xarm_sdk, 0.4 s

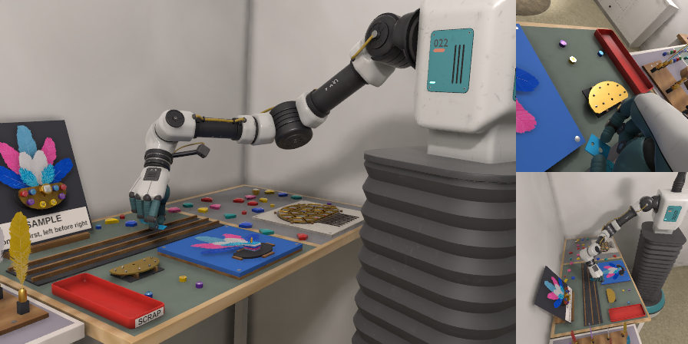R 430 -463 53, 0 2 -100, 64 77 2, 8, tips 18 30 107, 18 62 109, 7 45 63, -10 41 57, -22 41 51. Base. Camera 883 578 391, -56 -81 -18, -82 56 4
arm.set_servo_cartesian([429.5, -463.0, 52.7, 179.1, -0.5, 140.2])
arm.set_gripper_position(72)
arm.move_thumb(18.1, 30.4, 106.7)
arm.move_index(17.6, 62.0, 109.0)
arm.move_middle(6.7, 45.0, 62.6)
arm.move_ring(-10.2, 41.4, 56.5)
arm.move_little(-21.6, 41.0, 51.3)
base.move(0.0, 0.0, 0.0)

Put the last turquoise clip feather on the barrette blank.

arm.set_servo_cartesian([376.4, -393.3, 55.1, 175.4, -3.4, 129.6])
arm.set_gripper_position(0)
arm.move_thumb(17.3, 35.5, 104.2)
arm.move_index(19.3, 54.3, 105.0)
arm.move_middle(6.7, 45.1, 62.5)
arm.move_ring(-10.2, 43.4, 55.5)
arm.move_little(-21.4, 41.4, 50.8)
base.move(0.0, 0.1, 0.0)
